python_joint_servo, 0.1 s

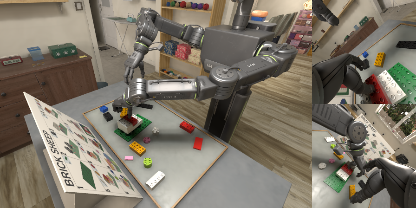R joints 118 50 -109 112 77 -62 54, 538 -158 219, 1 -1 -100, 97 23 0, 76, tips 13 -5 104, 20 83 105, 5 83 105, -8 34 56, -18 32 50. L joints 81 -7 -82 32 108 -55 -48, 627 -134 88, 2 -9 -100, -22 97 -10, 50, tips 13 -9 104, 20 -71 106, 5 -71 105, -9 -33 55, -18 -33 50. Torso joints 716. Base. Camera 864 376 535, -52 -62 -59, -77 63 1
right.servo_j([2.053, 0.865, -1.903, 1.960, 1.348, -1.075, 0.947])
right.gripper.move(0.076)
right.move_thumb(0.013, -0.005, 0.104)
right.move_index(0.020, 0.083, 0.105)
right.move_middle(0.005, 0.083, 0.105)
right.move_ring(-0.008, 0.034, 0.056)
right.move_little(-0.018, 0.032, 0.050)
left.servo_j([1.420, -0.129, -1.434, 0.561, 1.885, -0.966, -0.838])
left.gripper.move(0.050)
left.move_thumb(0.013, -0.009, 0.104)
left.move_index(0.020, -0.071, 0.106)
left.move_middle(0.005, -0.071, 0.105)
left.move_ring(-0.009, -0.033, 0.055)
left.move_little(-0.018, -0.033, 0.050)
torso.move(0.716)
base.move(0.000, 0.000, 0.000)

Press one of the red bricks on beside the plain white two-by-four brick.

right.servo_j([2.048, 0.861, -1.904, 1.947, 1.352, -1.070, 0.938])
right.move_little(-0.018, 0.033, 0.049)
left.servo_j([1.388, -0.170, -1.421, 0.476, 1.889, -0.962, -0.904])
left.move_thumb(0.013, -0.008, 0.104)
left.move_index(0.020, -0.071, 0.105)
left.move_little(-0.018, -0.032, 0.050)
